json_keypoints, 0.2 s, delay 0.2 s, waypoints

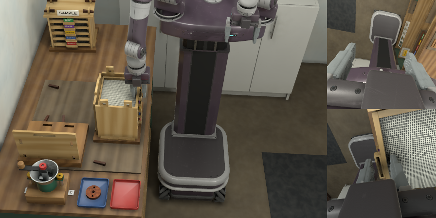R 374 -290 197, 0 5 -100, 0 -100 -5, 32. L 273 87 413, 0 0 -100, 0 -100 0, 94. Base. Camera 1657 -195 1457, -69 0 -72, -3 100 3
{"right": {"points": [374.0, -296.9, 316.5, 374.0, -264.3, 198.1, 373.9, -316.5, 195.3]}, "left": {"points": [273.6, 86.6, 532.9, 273.4, 29.7, 412.8, 273.4, 143.7, 412.9]}, "base": [0.0, 0.0, 0.000]}

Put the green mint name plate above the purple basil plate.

{"right": {"points": [373.0, -297.0, 325.6, 373.6, -263.4, 207.5, 373.7, -315.6, 204.3]}, "left": {"points": [273.5, 86.4, 532.9, 273.4, 29.4, 412.9, 273.4, 143.4, 412.9]}, "base": [0.1, 0.6, 0.001]}
